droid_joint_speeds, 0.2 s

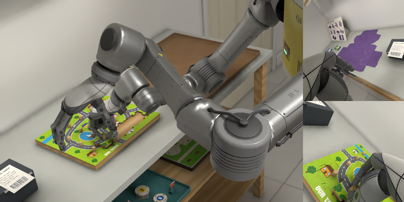R joints 34 16 -36 94 -2 -94 65, 684 -141 839, 2 -1 -100, 92 -40 2, 0, tips 18 39 123, 19 63 124, 7 47 74, -11 44 66. L joints 69 56 -52 113 54 -96 78, 694 224 1111, -1 0 -100, -97 -26 1, 104, tips 9 10 133, 25 -112 135, 6 -113 135, -11 -113 131. Torso joints 732. Base. Camera 570 1200 1764, -3 -85 -52, -99 9 -10

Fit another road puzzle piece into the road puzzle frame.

[-0.02, 0.01, 0.01, 0.01, 0.00, 0.01, -0.01, 1.00, 0.000, 0.000, 0.000, 0.000, 0.000, 0.000, 0.000, 0.000, 0.000, 0.000, 0.000, 0.000, 0.00, 0.00, 0.00, 0.00, 0.00, 0.00, 0.00, 0.00, 0.000, 0.000, 0.000, 0.000, 0.000, 0.000, 0.000, 0.000, 0.000, 0.000, 0.000, 0.000, 0.000, 0.000, 0.000, 0.00]
